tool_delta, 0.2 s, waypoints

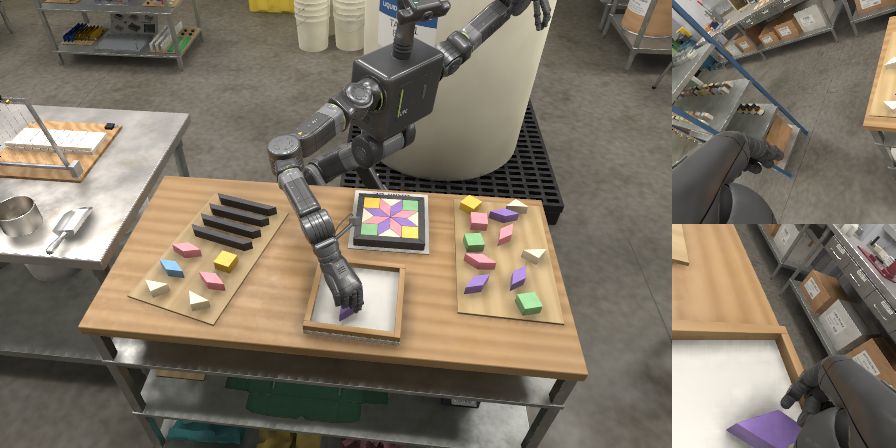R 24 1046 820, 1 100 1, 59 0 -81, 28, tips 15 17 124, 15 77 125, 6 43 74, -10 40 65, -21 39 59. L 585 649 1614, 0 100 0, -67 0 74, 96, tips 15 12 123, 21 -106 124, 4 -106 125, -13 -107 122, -28 -104 102. Base. Camera 1100, -1 69 73, 100 1 0

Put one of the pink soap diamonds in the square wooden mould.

R491484466500500506501t500500500i500500500m500500500r500500500l500500500 L500500500 B500500500
